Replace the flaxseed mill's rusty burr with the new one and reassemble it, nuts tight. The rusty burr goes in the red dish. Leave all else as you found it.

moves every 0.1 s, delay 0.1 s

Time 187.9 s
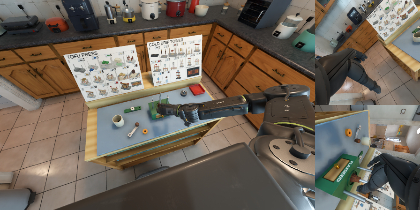C554 R508634339485564575402501480042t512502604i513577605m505536562r492533555l482533550e603569302 L362570261500600500529500404081t513510603i518411604m503411605r489410602l476412586e393533169 E483554

hold
hold
R499504504t500506500i500493500
R498508508t500511500i500488500
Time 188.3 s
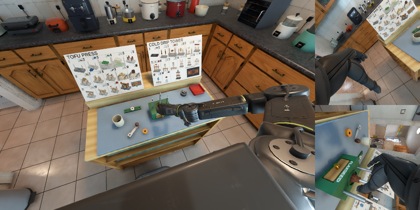C554 R508634339485564575402501480042t512502604i513576605m505536562r492533555l482533550e603570302 L362570261500600500529500404081t513510603i518411604m503411605r489410602l476412586e393533169 E483554

R496512512t500512500i500488500
R496512514t500503500i500496500
R496512515t501510499i501490499m500500499r500501498l500500498
R496511514t500501500i500499500m500500501r500501500l500499500
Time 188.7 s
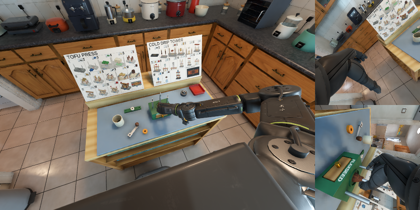C554 R507638343485564575402501480026t512512604i513565605m505536562r492534555l482533550e600572304 L362570261500600500529500404081t513510603i518411604m503411605r489410602l476412586e393533169 E483554

R496509514t500502500
R496507514r500500501l500500501
R496504513
R496503513
